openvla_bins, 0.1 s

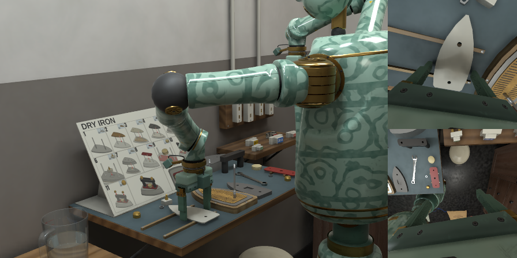R 382 -155 1750, 3 98 20, 50 -19 84, 110. L 5 234 1342, 3 98 20, 65 -18 74, 93. Base. Camera 525, -3 -98 -21

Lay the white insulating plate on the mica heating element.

128 128 128 128 128 128 255 128 128 128 128 129 128 203 128 128 128
